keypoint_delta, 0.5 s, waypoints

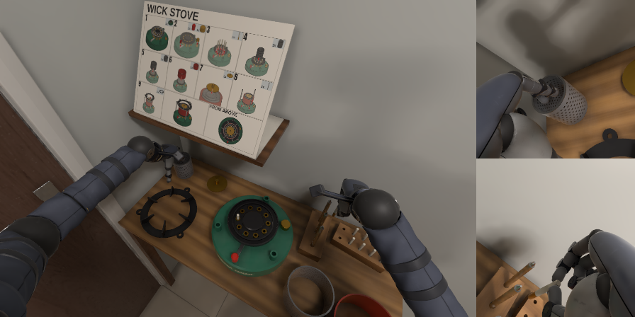R 282 544 341, 4 99 10, 38 -10 92, 0, tips 17 36 106, 19 55 108, 7 43 69, -9 41 61, -21 40 55. L -237 638 565, 0 100 0, -22 0 -98, 94, tips 15 8 124, 24 -102 126, 6 -102 126, -10 -40 66, -22 -39 60. Base. Camera 771, 0 72 69, 100 0 0

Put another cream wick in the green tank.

R353497496497499499473499501t500502499i500498499m500500500r500500500l500500500 L500500500501500504499500495t500500500i500500500m500499500r499500500l500500500 B500500500
